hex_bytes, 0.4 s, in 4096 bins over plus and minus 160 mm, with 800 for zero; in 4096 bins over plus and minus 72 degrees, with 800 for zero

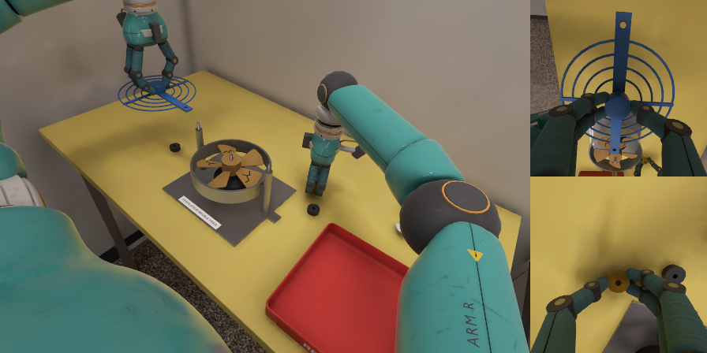R 149 471 491, 0 100 0, -23 0 -97, 22, tips 0 -22 145, 12 18 146, -12 16 146. L -225 306 622, 1 100 0, 64 -1 77, 26, tips 0 22 145, 12 -20 146, -12 -21 146. Base. Camera 488, 4 68 73, 100 -7 0

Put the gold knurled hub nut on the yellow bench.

7FE8007E3800800800BD780075581F8008A78188008AB817800800800800800800E8E800800800800800800800800800800800800
